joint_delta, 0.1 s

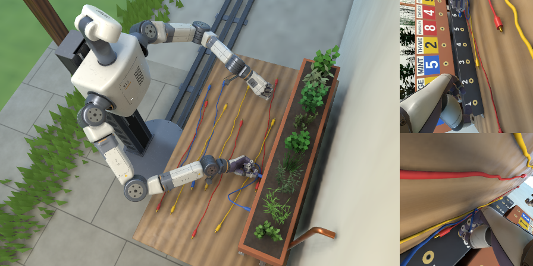R joints 48 32 -64 83 26 -28 -79, 724 -116 42, 98 -9 -16, -1 84 -54, 0, tips 16 46 123, 25 49 125, 6 46 122, -10 41 63, -21 40 57. L joints 34 46 -37 105 24 -55 -23, 646 295 93, 57 48 -67, -65 76 0, 16, tips 17 -25 107, 17 -69 108, 6 -43 74, -10 -40 66, -21 -39 60. Torso joints 662. Base. Camera 800 -553 1422, -26 35 -90, 91 40 -10

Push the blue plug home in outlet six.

R516488490467518514488500t500501500i498495498m500501501l500500499 L503496498490503504496501t500500500i500501500m500500500r500500500l500500500 B500500500
